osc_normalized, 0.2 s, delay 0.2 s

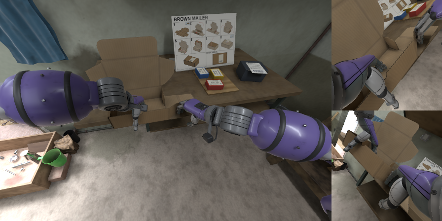R 493 -159 833, 33 15 -93, 85 39 36, 49, tips 15 15 124, 21 79 125, 4 78 125, -12 79 121. L 526 28 840, -5 2 -100, -94 33 6, 95, tips 15 9 124, 21 -102 126, 4 -100 125, -12 -103 122. Base. Camera 181 -16 1245, 66 -13 -74, -19 -98 0

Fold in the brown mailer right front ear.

[0.037, 0.094, 0.057, -0.054, 0.134, 0.022, -0.04, 0.000, 0.000, 0.000, 0.000, 0.000, 0.000, 0.002, 0.006, -0.002, 0.000, 0.000, 0.000, 0.000, 0.000, 0.000, 0.000, 0.000, 0.000, -0.99, 0.000, 0.000, 0.000, 0.000, 0.000, 0.000, 0.001, -0.008, -0.001, 0.000, 0.000, 0.000, 0.000, 0.000, 0.000]
